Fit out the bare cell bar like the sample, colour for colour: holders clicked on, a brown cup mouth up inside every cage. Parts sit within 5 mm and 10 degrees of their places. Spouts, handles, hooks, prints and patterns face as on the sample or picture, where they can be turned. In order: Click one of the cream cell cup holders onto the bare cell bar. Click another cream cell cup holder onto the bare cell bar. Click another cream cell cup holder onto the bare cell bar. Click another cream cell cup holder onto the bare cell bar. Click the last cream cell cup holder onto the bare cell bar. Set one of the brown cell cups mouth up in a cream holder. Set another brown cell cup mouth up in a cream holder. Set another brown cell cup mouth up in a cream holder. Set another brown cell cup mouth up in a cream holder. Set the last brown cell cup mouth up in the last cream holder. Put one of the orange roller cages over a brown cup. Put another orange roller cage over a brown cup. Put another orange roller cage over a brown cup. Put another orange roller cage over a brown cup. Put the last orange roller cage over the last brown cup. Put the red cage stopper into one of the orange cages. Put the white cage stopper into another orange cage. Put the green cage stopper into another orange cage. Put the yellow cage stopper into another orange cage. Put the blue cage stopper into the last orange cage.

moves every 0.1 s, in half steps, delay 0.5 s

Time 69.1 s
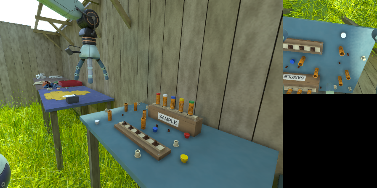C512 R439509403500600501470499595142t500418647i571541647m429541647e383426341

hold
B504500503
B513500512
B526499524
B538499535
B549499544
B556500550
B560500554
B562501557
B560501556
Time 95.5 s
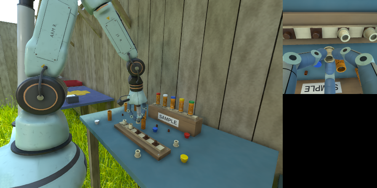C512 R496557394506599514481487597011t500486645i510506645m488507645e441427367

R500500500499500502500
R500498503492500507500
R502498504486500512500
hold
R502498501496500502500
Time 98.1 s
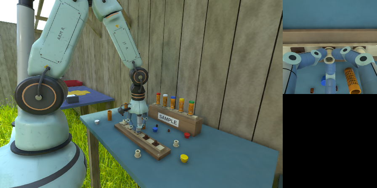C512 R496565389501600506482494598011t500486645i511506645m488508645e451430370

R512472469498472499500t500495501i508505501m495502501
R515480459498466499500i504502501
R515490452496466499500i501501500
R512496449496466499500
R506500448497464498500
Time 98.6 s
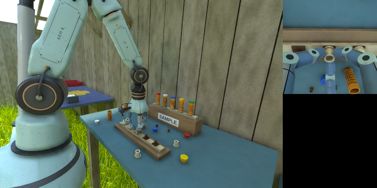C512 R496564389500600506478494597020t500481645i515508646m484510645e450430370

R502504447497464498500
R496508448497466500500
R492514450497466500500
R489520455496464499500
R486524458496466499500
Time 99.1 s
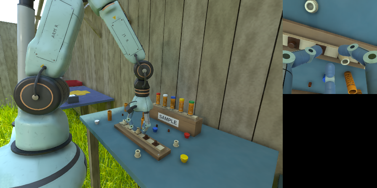C512 R499559379500600504453496588032t500476646i522512646m480512646e447428366

R488530469497472500500
R493532482497478500500
R496520492
R498506499
hold
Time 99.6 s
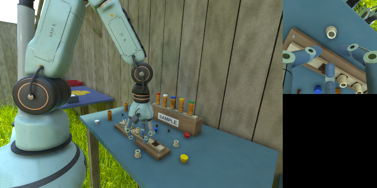C512 R499561364500600502426498568032t500476646i521512646m480512646e449429363

hold
R501514498t500504500i497498500m504498500
R500526497
R498522499t500504500i497498500m504498500
R500514500t500504500i496498500m504497500
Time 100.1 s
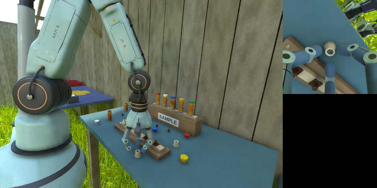C512 R497568358500600500415500552032t500476646i521512646m480512646e454430362

R500508500t500504500m504497500
Rt500504500i496498500m504497500
R500500500t500504500i496498500m504498500
Rt500504500m504497500
Rt500501500i499499500m502499499
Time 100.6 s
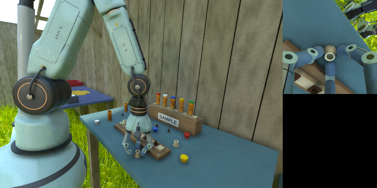C512 R497572358500600500415500552025t500480646i519511646m483510646e458432363

Rt500510494i487492492m514492491
Rt500520488i475485482m525485481
Rt500526483i468482474m531482473
R502498501i469482475m530482475
R508486503500512500500i470482476m529483476
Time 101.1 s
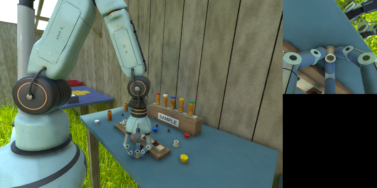C512 R497573358500600500415500552016t500484647i515509647m487508647e459432363

R512474507500524500500t500524485m529483477
R519470509500530500500
R522472511500534500500
R528474513500534500500
R528474513500534500500
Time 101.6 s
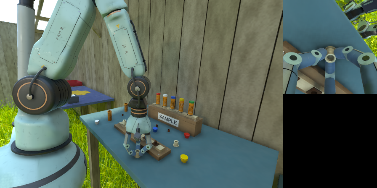C512 R497573358500600500415500552012t500486645i513508645m489506645e459432363

R528474513500534500500
R528476513500534500500
R529478514500534500500
R529480514500536500500
R531488515500534500500
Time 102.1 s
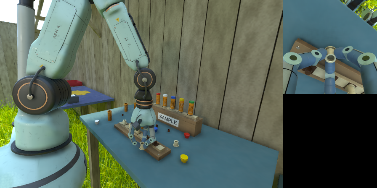C512 R502565361500600500433500574012t500486645i513508645m489506645e454431363

R531498515500532500500
R522510511500526500500
R512520507500518497500
R505516504500510497500i470481476
hold
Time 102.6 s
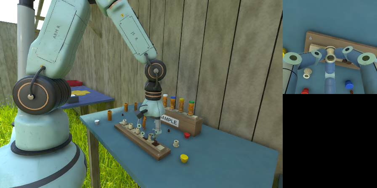C512 R510558364500600500461500592012t500486645i513508645m489506645e454430364

hold
hold
hold
R500504500
R500510500
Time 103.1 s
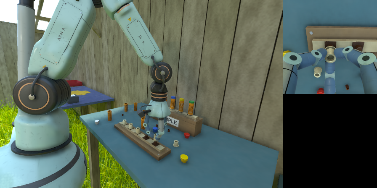C512 R515561367500600500482500598012t500486645i513508645m489506645e459433365

R500512500
R500510500
R500510500i470480475m528484478
R500514500
R500516500
R500518500
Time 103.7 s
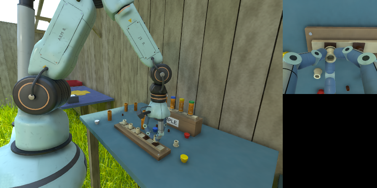C512 R515562367501600500482500598012t500486645i513508645m489506645e459433365

R500520500
R500522500
R500518500
Ri470483477m529483476
hold
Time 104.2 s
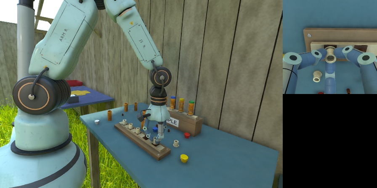C512 R515564367501600500481500598012t500486645i514508645m490507645e461434365

hold
R500508500t500513493i483490490m516490490
R500502500t500499500i500499500m501500500
R500502500t500498500i502501500m498501500
R500500500t500496500i503502500m497502500
R503484500t500493500i505503500m493504500
R506468502t500492501i507504501m491505501
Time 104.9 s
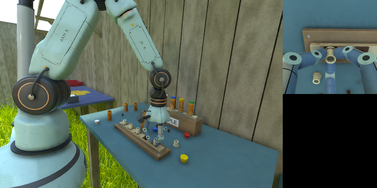C512 R515566367501600500481500598012t500486645i513508645m490507645e463435366

R514464505t500495501i504503501m493503501
R524468508i502501501
R533480512
R544494515
R555510520
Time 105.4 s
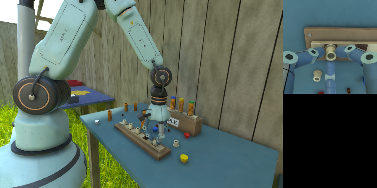C512 R516563367501600500482500598023t500480646i518510645m484510645e461434365

R561522522
R562532520500500500500
R557536520
R539534514
R521530508
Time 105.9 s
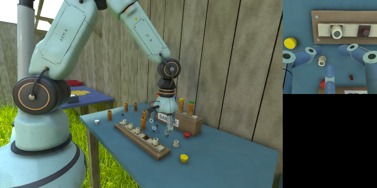C512 R524558370500600500481500598032t500476646i521512646m479512646e461434366

R508516503
hold
R500500500
hold
R500502500t500505500i496498500m504498500
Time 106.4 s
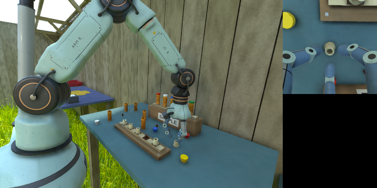C512 R538566375500600500481500598032t500476646i521512646m479512646e476443369

R498514499
R497524500t500505500i496498500
R497522500t500505500i496498500m504498500
R498516499t500505500i496498500m504498500
R500508500t500505500i496498500
Rt500505500i496498500m504498500
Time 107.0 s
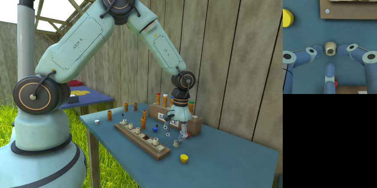C512 R539568376500600500481500598028t500479647i520511646m481511646e477445369

Rt500504498i495497497m505497497
Rt500513492i482489489m518490489
Rt500522485i471483478m528484478
Rt500525484i469482475m531483476
Rt500523485
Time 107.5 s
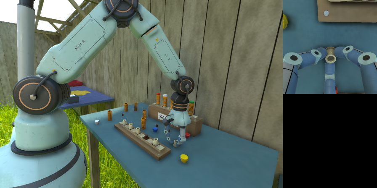C512 R539572376500600500481500598016t500486647i515509647m485509647e480447370

Rt500522486
R497500500i469483475
R481492509
R460480518
R437468521
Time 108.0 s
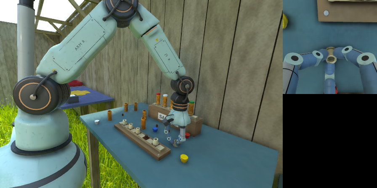C512 R539572376500600500481500598011t500489645i513507646m487507645e480447370

R424462519
R423462510
R423464503
R428470494
R432478488
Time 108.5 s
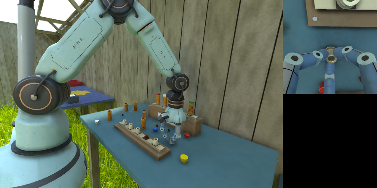C512 R534570377500600500481500598011t500489645i513507646m487506645e476444370

R449494488
R469506492
R488508496i469483475m530485477
hold
hold
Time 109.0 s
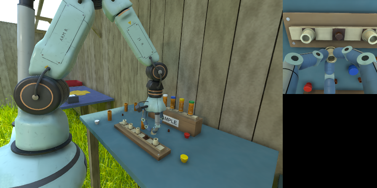C512 R512560379501600500482500598011t500489645i513507646m487506645e457433369

hold
R500504500
R499508502
R497510500
R498510499i468484475m531486477
R501512498
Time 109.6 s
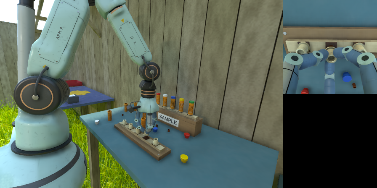C512 R506561378500600500481500598011t500489645i513507646m487507645e453430368

R501514498
R501516498
R501518498
R500520500
R500522500t500520487
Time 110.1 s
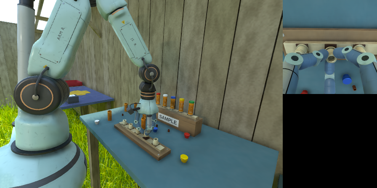C512 R505563378500600500481500598011t500489645i513507646m487507645e454431368

Rt500522486i470482476m529483477
hold
hold
R500508500t500517490i476486484m523487484
R500502500t500506497i491495496m509495496
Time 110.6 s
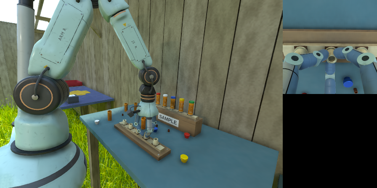C512 R506565377500600500481500598011t500489644i513508645m488508645e456432369

R500502500t500499500i501500500m500501500
R500502500t500497500i502501500m498502500
R502488501500502500500t500496500i504502500m496502500
R506474505500506500500t500491500i506504500m493504500
R520474517500514500500t500491501m494503501
R536484532500524500500i503502501m496502501
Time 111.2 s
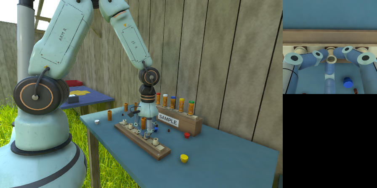C512 R506565377500600500482500598012t500488645i514507645m487507645e456432369

R550496544500530500500m499501501
R555504550500534500500t500499501
R555510550500536500500
R555512550500536500500
R556514549501534498500
